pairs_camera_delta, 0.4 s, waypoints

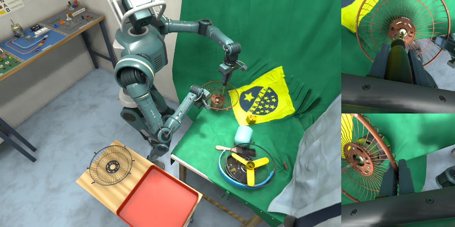R 218 -54 1273, 38 32 87, -69 73 3, 5. L 328 -200 1201, 3 62 78, -84 44 -32, 29. Base. Camera 1820, -4 -62 -78

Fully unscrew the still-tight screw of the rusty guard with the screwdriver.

R: position x=+0 y=-1 z=+0 rotation rx=+0.4 ry=+0.2 rz=-0.5 grip=-5 | L: position x=-1 y=-8 z=+4 rotation rx=+1.6 ry=+29.8 rz=+36.9 grip=-29
